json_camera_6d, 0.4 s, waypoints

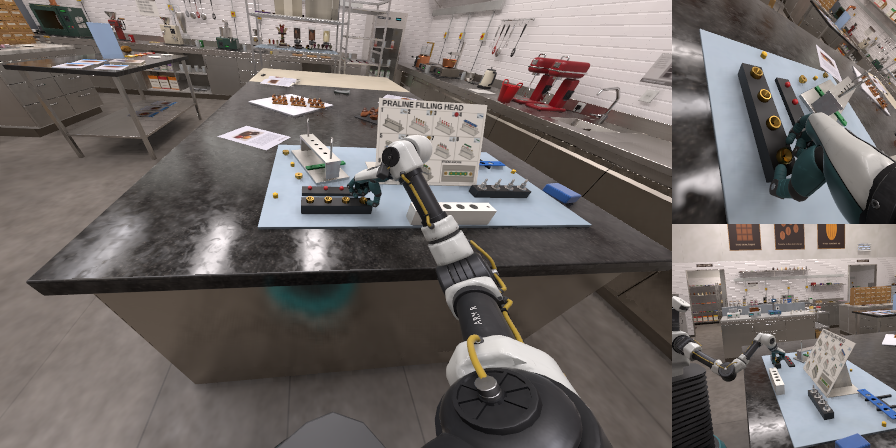R 83 -69 709, -8 76 65, -77 -46 45, 20, tips 16 22 106, 17 71 107, 6 44 74, -10 40 66, -22 39 60. Base. Head -35 34. Camera 441, 8 -76 -65
{"arm": {"position": [0.083, -0.069, 0.709], "rotation": [-0.637, 0.462, -0.617, -0.767, -0.459, 0.448], "gripper": 0.020, "thumb": [0.016, 0.022, 0.106], "index": [0.017, 0.071, 0.107], "middle": [0.006, 0.044, 0.074], "ring": [-0.010, 0.040, 0.066], "little": [-0.022, 0.039, 0.060]}, "base": [0.000, 0.000, 0.000], "head": [-0.619, 0.595]}

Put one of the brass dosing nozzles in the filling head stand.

{"arm": {"position": [0.083, -0.067, 0.710], "rotation": [-0.637, 0.463, -0.616, -0.767, -0.459, 0.448], "gripper": 0.014, "thumb": [0.017, 0.027, 0.106], "index": [0.017, 0.067, 0.108], "middle": [0.006, 0.044, 0.074], "ring": [-0.010, 0.040, 0.065], "little": [-0.021, 0.039, 0.060]}, "base": [0.000, 0.000, 0.000], "head": [-0.621, 0.595]}
